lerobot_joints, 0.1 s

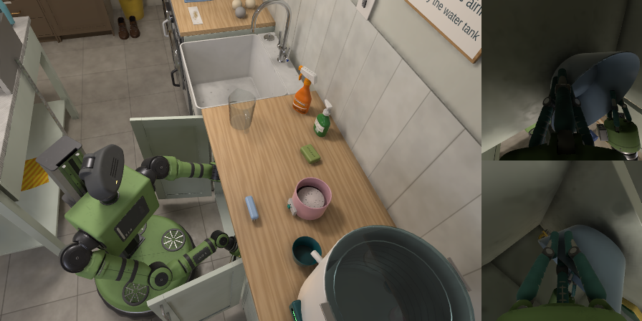R joints 53 -17 -77 56 4 -55 -35, 581 224 564, 72 31 -61, -51 -35 -79, 12. L joints 43 42 -14 55 -117 86 -133, 573 424 558, 27 -33 -90, 82 -42 40, 7. Torso joints 440. Camera 684 -251 1969, -25 52 -82, 87 49 4
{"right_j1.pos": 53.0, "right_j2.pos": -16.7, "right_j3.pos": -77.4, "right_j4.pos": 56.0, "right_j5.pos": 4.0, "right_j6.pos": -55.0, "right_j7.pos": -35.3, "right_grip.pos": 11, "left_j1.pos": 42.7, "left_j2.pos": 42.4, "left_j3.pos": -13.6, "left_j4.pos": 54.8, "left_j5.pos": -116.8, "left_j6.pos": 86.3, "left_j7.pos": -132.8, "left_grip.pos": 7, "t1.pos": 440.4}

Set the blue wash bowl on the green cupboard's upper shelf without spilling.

{"right_j1.pos": 52.8, "right_j2.pos": -16.5, "right_j3.pos": -77.3, "right_j4.pos": 56.0, "right_j5.pos": 4.0, "right_j6.pos": -54.5, "right_j7.pos": -35.1, "right_grip.pos": 0, "left_j1.pos": 42.8, "left_j2.pos": 42.4, "left_j3.pos": -13.5, "left_j4.pos": 54.1, "left_j5.pos": -116.6, "left_j6.pos": 86.2, "left_j7.pos": -133.1, "left_grip.pos": 0, "t1.pos": 440.5}
